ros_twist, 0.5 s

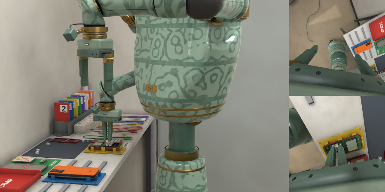R 114 -327 60, 1 -1 -100, 58 -81 1, 8. L 441 135 360, 0 0 -100, 0 -100 0, 110. Base. Camera 1001 1070 503, -60 -78 -16, -79 61 0

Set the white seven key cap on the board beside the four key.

right_twist: {linear: {x: -0.024, y: 0.025, z: -0.011}, angular: {x: 0.00, y: 0.01, z: 0.18}}
right_gripper: {position: 0.006}
left_twist: {linear: {x: 0.000, y: 0.000, z: 0.000}, angular: {x: 0.00, y: 0.00, z: 0.00}}
left_gripper: {position: 0.110}
cmd_vel: {linear: {x: 0.000, y: 0.000}, angular: {z: 0.000}}
